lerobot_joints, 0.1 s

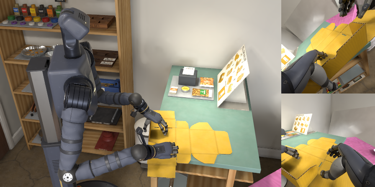R joints -17 19 6 121 52 -48 10, 446 -191 916, 23 62 -75, 97 -8 23, 60, tips 15 9 124, 21 84 125, 4 84 125, -12 85 122, -27 87 109. L joints 7 14 -41 115 1 -73 22, 429 21 854, 4 -1 -100, -91 40 -5, 96, tips 16 8 122, 21 -106 124, 4 -106 125, -13 -106 122, -28 -103 103. Torso joints 775. Base. Camera 208 -1282 1951, 9 84 -54, 99 -12 -2
{"right_j1.pos": -17.0, "right_j2.pos": 18.7, "right_j3.pos": 6.2, "right_j4.pos": 120.7, "right_j5.pos": 51.7, "right_j6.pos": -48.4, "right_j7.pos": 9.8, "right_grip.pos": 63, "right_thumb_x.pos": 15.2, "right_thumb_y.pos": 9.1, "right_thumb_z.pos": 124.3, "right_index_x.pos": 20.8, "right_index_y.pos": 84.0, "right_index_z.pos": 125.2, "right_middle_x.pos": 4.1, "right_middle_y.pos": 84.5, "right_middle_z.pos": 125.2, "right_ring_x.pos": -12.4, "right_ring_y.pos": 85.4, "right_ring_z.pos": 121.9, "right_little_x.pos": -27.4, "right_little_y.pos": 86.7, "right_little_z.pos": 109.2, "left_j1.pos": 6.6, "left_j2.pos": 13.6, "left_j3.pos": -41.0, "left_j4.pos": 114.7, "left_j5.pos": 0.7, "left_j6.pos": -73.4, "left_j7.pos": 21.9, "left_grip.pos": 100, "left_thumb_x.pos": 15.7, "left_thumb_y.pos": 8.5, "left_thumb_z.pos": 122.4, "left_index_x.pos": 21.0, "left_index_y.pos": -106.2, "left_index_z.pos": 124.0, "left_middle_x.pos": 4.1, "left_middle_y.pos": -106.5, "left_middle_z.pos": 125.2, "left_ring_x.pos": -12.5, "left_ring_y.pos": -106.4, "left_ring_z.pos": 121.8, "left_little_x.pos": -28.1, "left_little_y.pos": -103.4, "left_little_z.pos": 102.8, "t1.pos": 774.6, "forward.pos": 0.0, "left.pos": 0.0, "turn_left.pos": 0.0}

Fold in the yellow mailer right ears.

{"right_j1.pos": -14.3, "right_j2.pos": 24.0, "right_j3.pos": 4.5, "right_j4.pos": 116.7, "right_j5.pos": 60.5, "right_j6.pos": -45.7, "right_j7.pos": 0.8, "right_grip.pos": 47, "right_thumb_x.pos": 15.2, "right_thumb_y.pos": 20.1, "right_thumb_z.pos": 124.3, "right_index_x.pos": 20.8, "right_index_y.pos": 73.0, "right_index_z.pos": 125.2, "right_middle_x.pos": 4.1, "right_middle_y.pos": 73.5, "right_middle_z.pos": 125.2, "right_ring_x.pos": -12.4, "right_ring_y.pos": 74.3, "right_ring_z.pos": 121.9, "right_little_x.pos": -27.4, "right_little_y.pos": 75.7, "right_little_z.pos": 109.2, "left_j1.pos": 7.5, "left_j2.pos": 13.2, "left_j3.pos": -41.0, "left_j4.pos": 112.8, "left_j5.pos": 2.2, "left_j6.pos": -74.9, "left_j7.pos": 21.4, "left_grip.pos": 99, "left_thumb_x.pos": 15.6, "left_thumb_y.pos": 7.8, "left_thumb_z.pos": 122.9, "left_index_x.pos": 20.9, "left_index_y.pos": -106.9, "left_index_z.pos": 124.3, "left_middle_x.pos": 4.5, "left_middle_y.pos": -102.1, "left_middle_z.pos": 126.7, "left_ring_x.pos": -12.5, "left_ring_y.pos": -106.5, "left_ring_z.pos": 121.8, "left_little_x.pos": -28.3, "left_little_y.pos": -104.9, "left_little_z.pos": 102.3, "t1.pos": 774.1, "forward.pos": 0.0, "left.pos": 0.0, "turn_left.pos": 0.0}
